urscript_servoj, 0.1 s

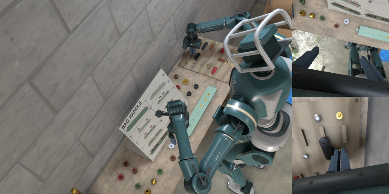R joints 70 44 -82 70 -101 79 -72, 548 -317 24, 1 1 -100, 99 13 1, 4. L joints 118 91 -84 136 -65 113 -130, 250 344 293, 0 0 -100, 0 -100 0, 110. Torso joints 359. Base. Camera -143 828 1493, 44 -39 -81, -83 -53 -19
servoj([1.2235, 0.7738, -1.4279, 1.2280, -1.7620, 1.3781, -1.2504]) # right
rq_move(245) # right
servoj([2.0589, 1.5957, -1.4677, 2.3703, -1.1300, 1.9781, -2.2733]) # left
rq_move(0) # left
set_torso([0.359])
set_base([0.000, 0.000, 0.0000])

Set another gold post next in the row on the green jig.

servoj([1.2598, 0.7960, -1.4167, 1.2975, -1.7519, 1.4316, -1.2075]) # right
rq_move(254) # right
set_base([0.000, 0.000, -0.0001])
